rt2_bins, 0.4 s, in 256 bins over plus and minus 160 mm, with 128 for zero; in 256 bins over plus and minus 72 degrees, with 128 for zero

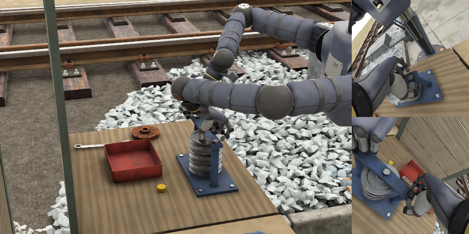R 531 -108 165, 0 -1 -100, 93 36 -1, 19, tips 17 23 106, 17 71 108, 6 44 68, -10 42 60, -21 40 54. L 496 78 167, 0 0 -100, 93 36 0, 19, tips 17 -23 107, 18 -71 108, 7 -43 69, -10 -40 60, -22 -40 54. Base. Camera 715 1505 929, -6 -90 -42, -100 7 -1

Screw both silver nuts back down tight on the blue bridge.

0 129 129 128 128 128 180 203 128 128 128 128 128 128 128 128 132 128 129 129 128 128 129 129 128 128 128 128 180 204 128 128 128 127 128 128 128 128 131 128 127 132 128 128 129 128 128 128
